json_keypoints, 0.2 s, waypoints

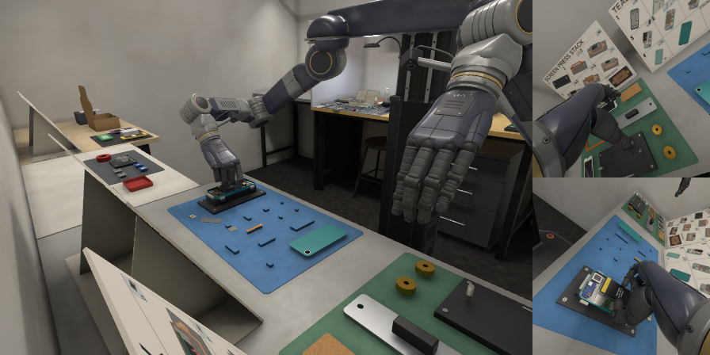R 429 -242 41, -3 1 -100, 2 100 1, 16, tips 17 25 107, 17 67 108, 6 45 64, -10 42 58, -22 41 52. L 430 268 193, 0 0 -100, -100 0 0, 96, tips 15 12 123, 21 -106 124, 4 -106 125, -13 -107 122, -28 -104 102. Base. Camera 836 436 386, -57 -73 -38, -77 63 -5
{"right": {"points": [432.7, -243.0, 160.6, 428.2, -260.1, 40.5, 428.9, -224.0, 40.8], "thumb": [17.3, 24.8, 107.2], "index": [17.2, 67.1, 108.0], "middle": [6.0, 44.7, 64.1], "ring": [-9.7, 41.8, 57.7], "little": [-21.7, 41.0, 52.4]}, "left": {"points": [430.0, 268.0, 312.6, 371.7, 267.9, 192.7, 487.7, 267.9, 192.4], "thumb": [15.1, 12.0, 123.1], "index": [21.1, -105.7, 124.2], "middle": [4.0, -106.2, 125.3], "ring": [-12.5, -106.9, 121.5], "little": [-28.1, -104.4, 102.2]}, "base": [0.0, 0.0, 0.000]}

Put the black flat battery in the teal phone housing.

{"right": {"points": [433.5, -242.7, 159.8, 428.4, -252.0, 39.8, 428.7, -231.4, 40.0], "thumb": [17.7, 29.0, 105.6], "index": [18.6, 62.0, 105.7], "middle": [6.0, 44.8, 64.1], "ring": [-9.8, 41.1, 58.2], "little": [-21.2, 40.6, 52.5]}, "left": {"points": [429.8, 267.9, 312.6, 371.6, 267.7, 192.7, 487.6, 267.8, 192.5]}, "base": [-0.2, -0.1, 0.000]}
